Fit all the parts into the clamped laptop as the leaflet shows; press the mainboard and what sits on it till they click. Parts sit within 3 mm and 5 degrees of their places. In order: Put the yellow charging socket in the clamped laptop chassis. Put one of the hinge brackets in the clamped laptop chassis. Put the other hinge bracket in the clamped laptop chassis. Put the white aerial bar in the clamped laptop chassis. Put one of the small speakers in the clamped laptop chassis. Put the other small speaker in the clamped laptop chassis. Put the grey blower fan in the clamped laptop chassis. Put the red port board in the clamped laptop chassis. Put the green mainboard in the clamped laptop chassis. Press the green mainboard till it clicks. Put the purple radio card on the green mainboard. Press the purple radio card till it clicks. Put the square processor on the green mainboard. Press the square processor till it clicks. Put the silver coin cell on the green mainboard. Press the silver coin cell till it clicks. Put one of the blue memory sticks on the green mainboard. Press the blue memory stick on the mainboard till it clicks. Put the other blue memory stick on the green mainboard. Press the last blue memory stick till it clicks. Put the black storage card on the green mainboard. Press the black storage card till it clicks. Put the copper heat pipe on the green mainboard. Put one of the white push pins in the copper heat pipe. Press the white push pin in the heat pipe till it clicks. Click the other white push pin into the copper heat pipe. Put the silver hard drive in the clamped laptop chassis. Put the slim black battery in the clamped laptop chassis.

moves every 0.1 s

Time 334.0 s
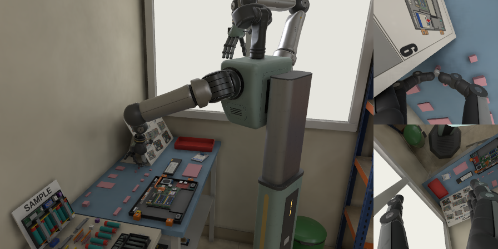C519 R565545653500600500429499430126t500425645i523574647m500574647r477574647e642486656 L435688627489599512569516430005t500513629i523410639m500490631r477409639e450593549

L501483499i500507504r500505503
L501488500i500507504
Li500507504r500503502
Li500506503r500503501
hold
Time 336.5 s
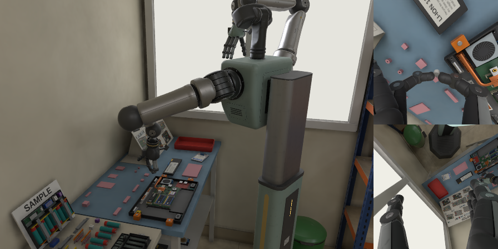C519 R565545653500600500429500430126t500425645i523574647m500574647r477574647e641486656 L456683598490599510545513411005t500513629i523394626m500490631r477397628e449588523

L516501477494536500500
L516500478495536500500e500492490
L517499478495537500500
L516499478496537500500
L516500478496537499500
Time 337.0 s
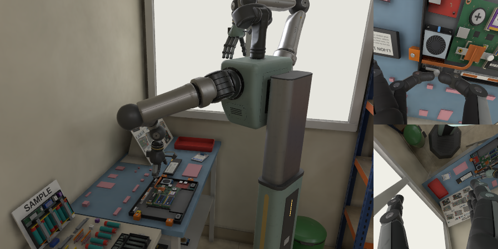C519 R565545653500600500429500430126t500425645i523574647m500574647r477574647e641486656 L465684586495600506478505402005t500513629i523394626m500490631r477397628e450585517

L516500477496536499500
L516500478496536499500
L515501480497533499500
L512503484498523499500
L509504489499513499500
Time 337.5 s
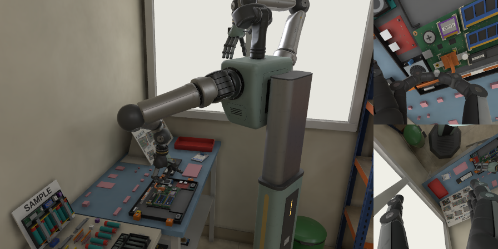C519 R565545653500600500429499430126t500425645i523574647m500574647r477574647e641486656 L472685576499600502430501428005t500513629i523394626m500490631r477397628e451584511

L505503494
hold
hold
L500499500500500500500
hold
L501499500
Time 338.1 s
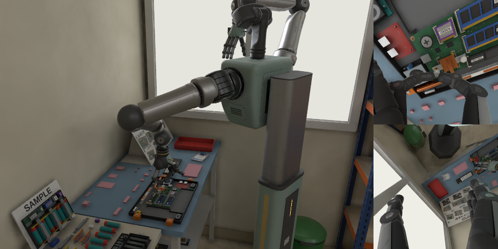C519 R565545653500600500429500430126t500425645i523574647m500574647r477574647e641486656 L473686575500600502428501430005t500513629i523394626m500490631r477397628e452584510

hold
hold
hold
L501500501
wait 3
L501500500
L501502500
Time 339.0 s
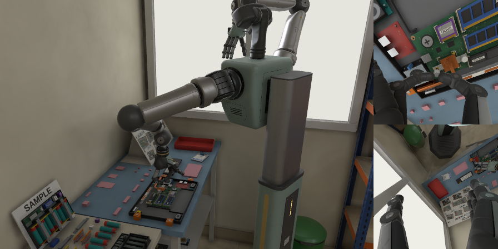C519 R565545653500600500429500430126t500425645i523574647m500574647r477574647e641486656 L473686575500600502428501430005t500513629i523394626m500490631r477397628e452584510

L501503500
L501503500
L501503500
L501502500
hold
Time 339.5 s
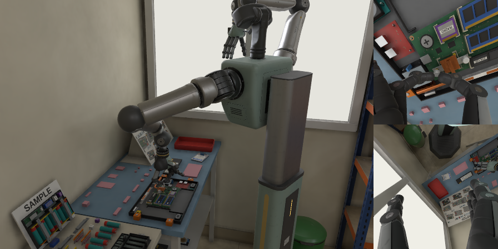C519 R565545653500600500429500430126t500425645i523574647m500574647r477574647e641486656 L473688575500600501428501430005t500513629i523394626m500490631r477397628e452585511

L502501500
hold
hold
L502503500
L502504500
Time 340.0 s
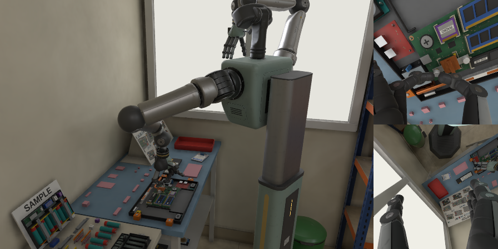C519 R565545653500600500429499430126t500425645i523574647m500574647r477574647e641486656 L473688575500600502428501430005t500513629i523394626m500490631r477397628e452585511

L502504499
hold
hold
L502505499
L502507499
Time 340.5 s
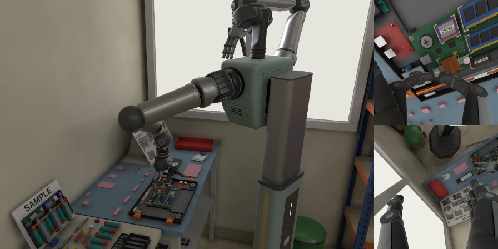C519 R566545653500600500429499430126t500425645i523574647m500574647r477574647e641486656 L473688575499600502428501430005t500513629i523394625m500490631r477397628e452585511

L502507499i500502502
Lt500486491
hold
hold
L502508499
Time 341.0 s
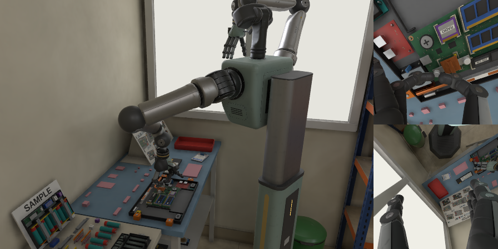C519 R566545653500600500429499430126t500425645i523574647m500574647r477574647e641486656 L473689575499600502428501430005t500514629i523397629m500491630r477397628e452585511

L502510499i500499499
hold
hold
L501503499t500488494i500499499m500519488
L501501499t500496498m500507497
L501499499t500501500i500499500m500501500
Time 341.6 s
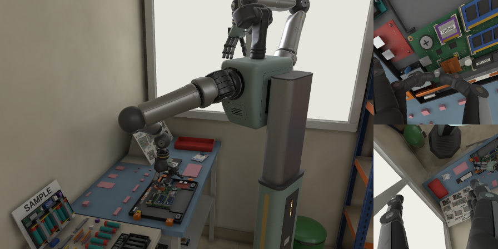C519 R566545653500600500429499430126t500425645i523574647m500574647r477574647e641486656 L473690575500600502428501430005t500515629i523398629m500491630r477397628e452586511

L501498499m500499500
L501496499t500501500
L502494500t500502500m500498500
L502493500t500504500m500496500
L501493500t500504500m500493500
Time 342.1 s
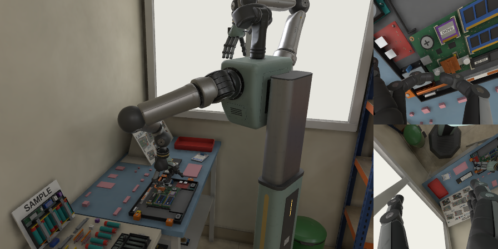C519 R565545653500600500429500430126t500425645i523574647m500574647r477574647e641486656 L473688575500600502428501430008t500516629i523397629m500490630r477397628e452585511

Lt500502500i500500501r500501500
hold
L501499500
Lr500499500
L501499500500501500500t500497500m500501500
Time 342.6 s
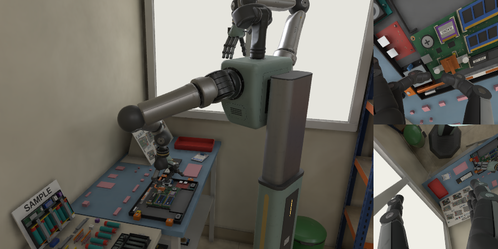C519 R565545653500600500429500430126t500425645i523574647m500574647r477574647e641486656 L473687575500600502428501430017t500519629i523397629m500483630r477397628e452585511

L501499500500507500500t500494500m500505500e498497501
L500499499500512499500
L500499499500515499500m500505500
L501500499501515499500t500497500m500505500
L501499499501515499500t500497500m500505500
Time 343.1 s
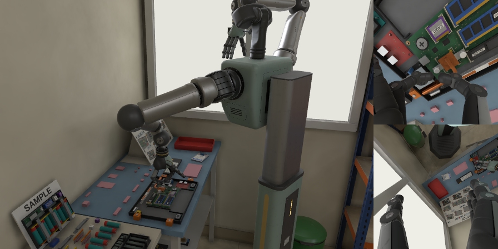C519 R565545653500600500429499430126t500425645i523574647m500574647r477574647e641486656 L473687575502600502415502447006t500513629i523398629m500489630r477397629e452583510

L501499499500515499500t500497500m500505500
L501501500500509499500t500496500m500505500
L501504500500503500500t500496500
L501504499t500496500
L501505500500500500500t500499499m500503499
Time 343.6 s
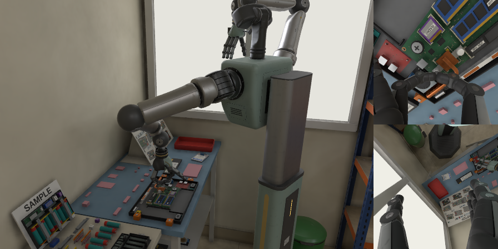C519 R565545653500600500429500430126t500425645i523574647m500574647r477574647e641486656 L473688575503600502409503459000t500509629i523398629m500494631r477397629e452584510

L501510500t500499499i500503503m500504498r500503503
L501515499t500499499i500505504r500505504
L501515499t500493497m500512494r500505504
Lt500488495i500505504m500520489r500505504
L501513499t500486493i500506505m500523486r500506505
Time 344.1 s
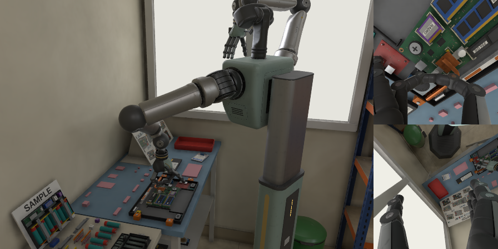C519 R566545653499600500429499430126t500425645i523574647m500574647r477574647e641486656 L473690575502600502409503459000t500508625i523403634m500496626r477403634e452585510

Lt500487495i500506505m500521488r500506505
Li500507505r500507505
Li500504503m500521489r500505503
Lr500504503
L502506499t500489496i500499500m500518491r500502502
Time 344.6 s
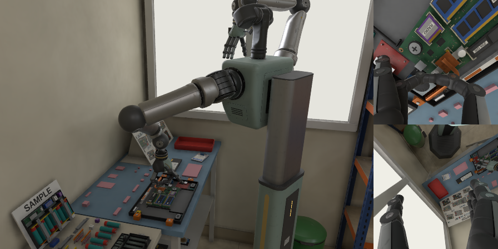C519 R566545653499600500429499430126t500425645i523574647m500574647r477574647e641486656 L473690575503600502409504459000t500508625i523410639m500496626r477407637e452585510

L502496499t500496500i500495496m500508498r500497498
L505491504499502500500t500505503i500492494m500494503r500494496
L509490512500505500500t500508502m500489502r500495496
L515493521500513501500t500507502m500490502r500496497e493504527
L520496530500522502500i500496496r500496497
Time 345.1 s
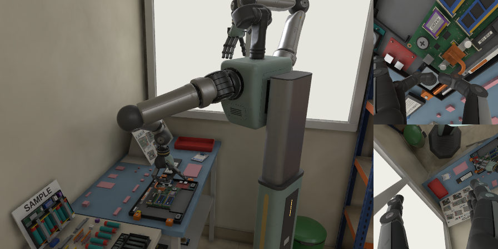C519 R565544653500600500429500430126t500425645i523574647m500574647r477574647e641486656 L476687580503600502405504468008t500514628i523403634m500488630r477405636e450585516

L524498537499530502500i500496496
L527499542499536501500r500496496e496510563
L529499547499539501500i500498498r500496496e497497575
L529499546499539501500i500497498e502490577
L529499545499539501500r500493494e509486576
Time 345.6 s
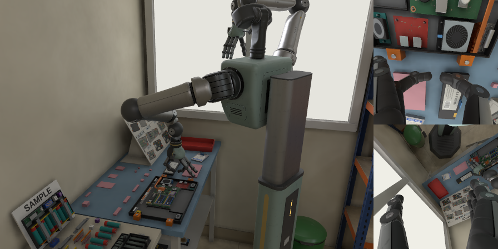C519 R565545653500600500429500430126t500425645i523574647m500574647r477574647e641486656 L489686603501600499406501533013t500516629i523404635m500486631r477403634e448587551

L529499545499539500500e516489571
L528498545498539500500i500496497r500496496
L529499545498539500500i500496496
L529499545498539500500i500496496e531486560
L529499545498539499500e535481558
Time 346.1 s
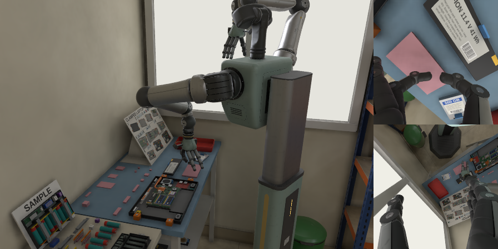C519 R566545653500600500429500430126t500425645i523574647m500574647r477574647e641486656 L504686628498600495453504588013t500516629i523400631m500486631r477398629e459582586

L529499547498540499500
L529499545498539499500i500499499
L527498543498537499500
L525499539498535498500
L521499534498530498500
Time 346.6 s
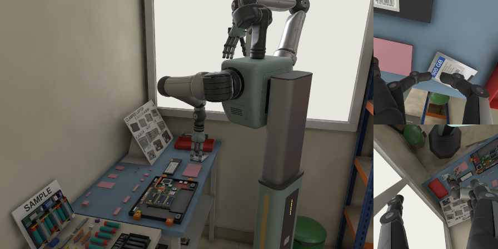C519 R566545653500600500429499430126t500425645i523574647m500574647r477574647e641486656 L518686653496600492521509597013t500516629i523398629m500486631r477398629e481577610

L518499529498525499500e534501519
L514501521499519499500e528503515
L509504513500511499500
L504504507500505500500
L502501502
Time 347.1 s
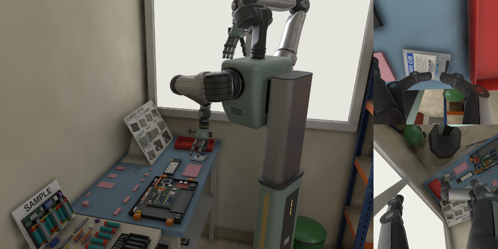C519 R566545653500600500429499430126t500425645i523574647m500574647r477574647e641486656 L525687664495599491549511587013t500516629i523398629m500486631r477398629e494577618

hold
L500499499501500500500
hold
hold
hold
L499500498
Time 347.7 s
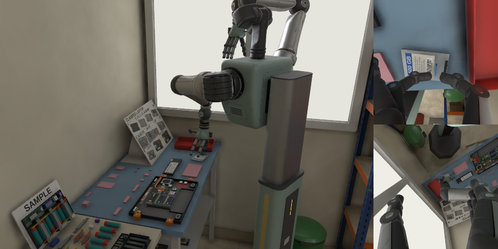C519 R566545653500600500429499430126t500425645i523574647m500574647r477574647e641486656 L525687664495599491549510586013t500516629i523398629m500486631r477398629e494577618

L498500497
hold
hold
hold
L500505499
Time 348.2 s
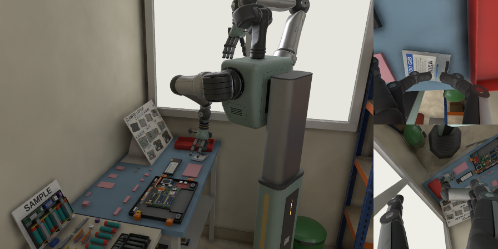C519 R566545653500600500429499430126t500425645i523574647m500574647r477574647e641486656 L524687664495599491549510586013t500516629i523398629m500486631r477398629e494577618

L500511499
L501511498
L500506498
L500503499
hold
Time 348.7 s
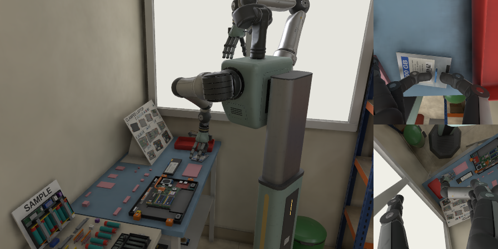C519 R566545653500600500429499430126t500425645i523574647m500574647r477574647e641486656 L525692664495599491549510586013t500516629i523398629m500486631r477398629e495580618

hold
hold
Lt500496500m500504500
Lt500495500m500505500
Lt500495500m500505500
Lt500496500m500505500
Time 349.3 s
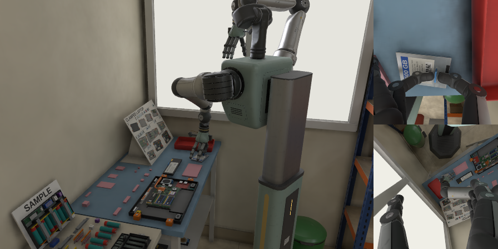C519 R566545653500600500429499430126t500425645i523574647m500574647r477574647e641486656 L525692664495599491549510586004t500512629i523398629m500490631r477398629e495580618

Lt500496500m500505500
Lt500496500m500501500
L500498498t500500499m500503498
L500495498t500497497i500503503m500508495r500503503
L500492499t500494495i500505504m500514491r500505504
L500488499t500492494i500506505m500514490r500506505
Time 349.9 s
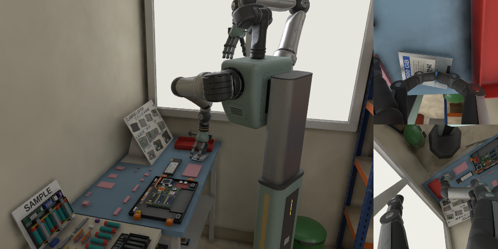C519 R566545653500600500429499430126t500425645i523574647m500574647r477574647e641486656 L525690664495599491549510586000t500510629i523400631m500494630r477400631e495579618

L500485499t500491494i500506505m500514491r500506505
L500481499i500506505r500506505
L500483498i500507505r500507505
Li500507504r500507504
Li500507504r500507504
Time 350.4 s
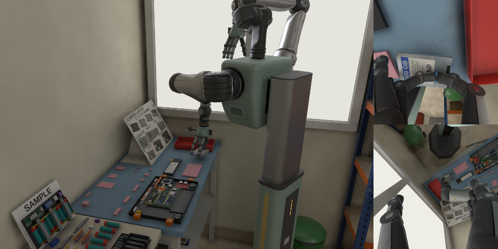C519 R566545653500600500429499430126t500425645i523574647m500574647r477574647e641486656 L525683664495600492549510586000t500510628i523410639m500494630r477410639e492575617

Li500507504r500507504
L500499499i500507504r500507504
Li500491494r500491494
Li500491494r500491494
Li500491494r500491494
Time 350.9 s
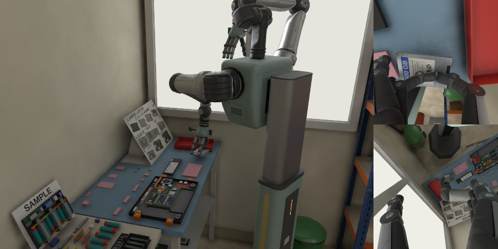C519 R566545653500600500429499430126t500425645i523574647m500574647r477574647e641486656 L525683664495599491549510586000t500510628i523409638m500494630r477409638e493575617

Li500491494r500491494
Li500492494r500492494
Li500492493r500492493
Li500497497r500497497
hold
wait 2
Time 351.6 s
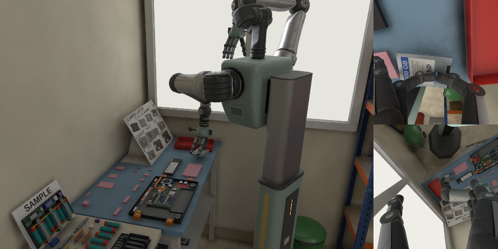C519 R566545653500600500429499430126t500425645i523574647m500574647r477574647e641486656 L525683664495599491549510586000t500510628i523401632m500494630r477401632e493575617

B498500505
B492501520
B485503537
B480504548
B480504547
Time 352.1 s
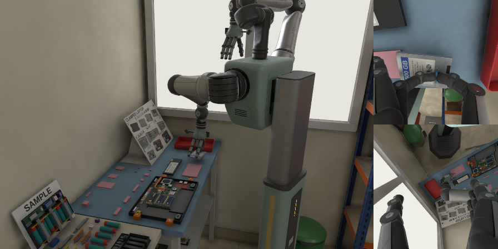C519 R561545647500600499436499424126t500425645i523574647m500574647r477574647e636486656 L519684653496599491541510591000t500510628i523401632m500494630r477401632e491575604

B484503536
B493501517
hold
hold
hold
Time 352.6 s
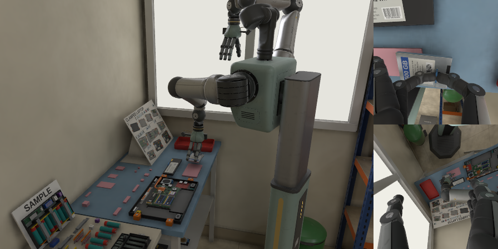C519 R558545642500600499441499419126t500425645i523574647m500574647r477574647e632486656 L516684646496599491535510593000t500510628i523401632m500494630r477401632e492575594

hold
hold
hold
hold
hold
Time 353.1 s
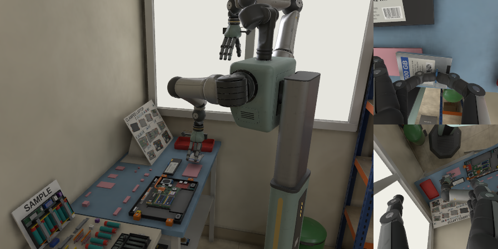C519 R559544641500600500441500419126t500425645i523574647m500574647r477574647e633486656 L516683645496600491535510593000t500510628i523401632m500494630r477401632e492575594

hold
L498492494500495501500
L496485486501488501500
L492487476502477502500
L489493468502467503500
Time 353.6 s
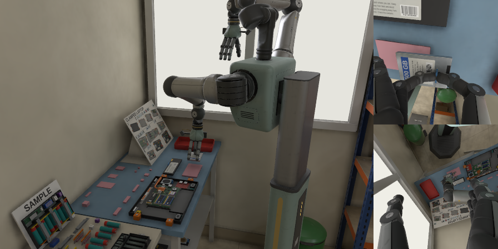C519 R559545642500600499441499419126t500425645i523574647m500574647r477574647e633486656 L514679640496600491517509598000t500510628i523401632m500494630r477401632e486574590

L487498464502462504500e473497475
L486499463503461504500e475496476
L487499463503461503500e475497473
L488499462502461503500e477495473
L487498462502460503500e479498472
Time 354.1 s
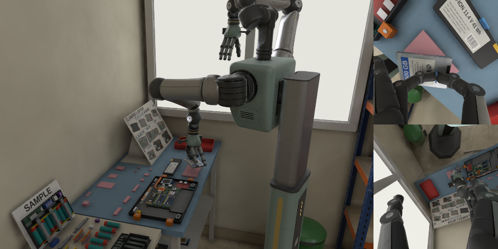C519 R558545642500600499441499419126t500425645i523574647m500574647r477574647e633486656 L508679623495600493453504588000t500510628i523401632m500494630r477401632e472572575

L487499463503461503500e479503468
L486499463503461503500
L487499463502461503500e482499468
L487499463502460502500e484494469
L487499463503460502500e485497465
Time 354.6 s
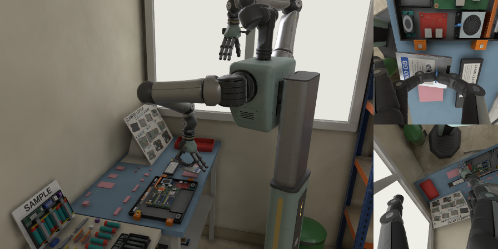C519 R558545641500600499441499419126t500425645i523574647m500574647r477574647e633486656 L500679601494600495404496527000t500510628i523401632m500494630r477401632e462572557

L488499463503461502500e486502461
L487499463503461502500e488503459
L487500464503461502500e489503457
L487500463503460502500e492503456
L488499463503461502500e493501454
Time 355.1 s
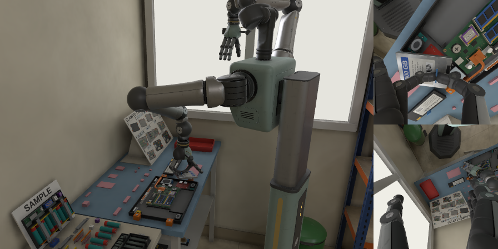C519 R558545641500600499441499419126t500425645i523574647m500574647r477574647e633486656 L493679581494600497411493455000t500510628i523401632m500494630r477401632e456573534

L487498464503461502500e496500453
L487499464503461501500e500500452
L487499464504460501500e504499450
L488499463504460501500e508503444
L488499463504461501500e512502444
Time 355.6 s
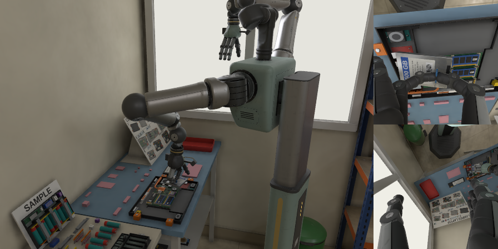C519 R558545641500600500441499419126t500425645i523574647m500574647r477574647e633486656 L486679562493600499465496406000t500510628i523400632m500494630r477400632e457574507

L487499463503461501500
L488499464503461501500
L488499464504461501500
L487499464504461501500
L488499464504461501500
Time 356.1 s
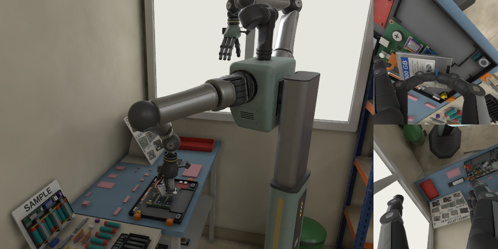C519 R558545641500600500441499419126t500425645i523574647m500574647r477574647e633486656 L479679541492600500538503407000t500510628i523400632m500494630r477400632e468572478

L488499464504461500500
L488501465504461500500
L489505468504463500500
L492513478504465500500
L497520490503471500500
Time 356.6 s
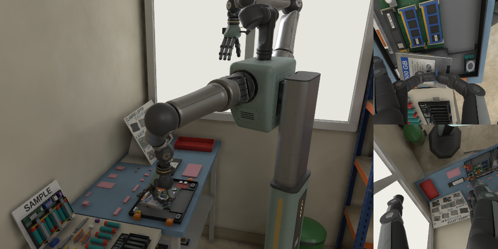C519 R558545641500600500441500419126t500425645i523574647m500574647r477574647e632486656 L473682524492600502589508455000t500510628i523400632m500494630r477400632e483569461

L500520498502481500500
L501516500501490500500
L502508500
hold
hold
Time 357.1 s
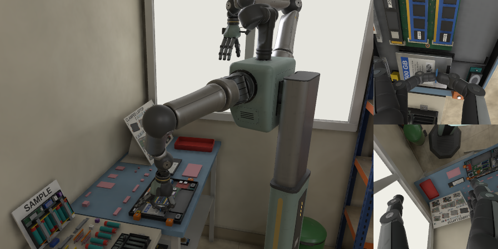C519 R558545641500600500441500419126t500425645i523574647m500574647r477574647e632486656 L473690524492600503596509473000t500510628i523400632m500494630r477400632e481570462

hold
L501499501500500501500
hold
hold
L502500501
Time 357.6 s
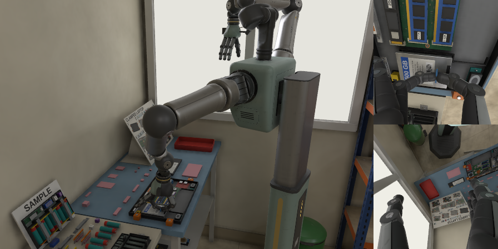C519 R558545641500600500441500419126t500425645i523574647m500574647r477574647e632486656 L473690524491600503596509473000t500510628i523400632m500494630r477400632e481571463

L503501501
L502502501
L501502501
L501502500
L501501500
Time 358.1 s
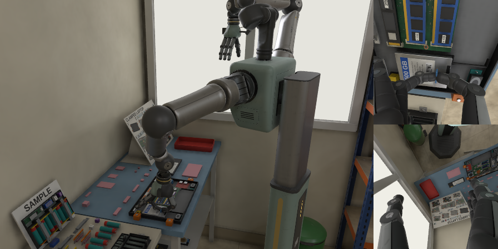C519 R558545641500600500441500419126t500425645i523574647m500574647r477574647e632486656 L473691524491600503596509473000t500510628i523400632m500494630r477400632e480571463

hold
hold
L501501501t500496497i500498499m500507496r500498499
Lt500500501i500499500m500501500r500499500
Lt500501500m500499500
